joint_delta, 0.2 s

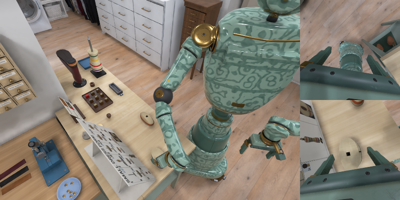R joints 46 30 -67 63 95 -129 34, 397 -336 873, -40 -38 -84, -69 72 0, 102. L joints 45 31 -75 116 85 -118 118, 328 101 960, 6 0 -100, 2 -100 0, 110. Torso joints 477. Base. Camera 782 -311 1722, -66 -15 -74, -22 97 0

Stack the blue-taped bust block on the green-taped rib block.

R498502501503495506496500 L500500500500500500499500 B500500500
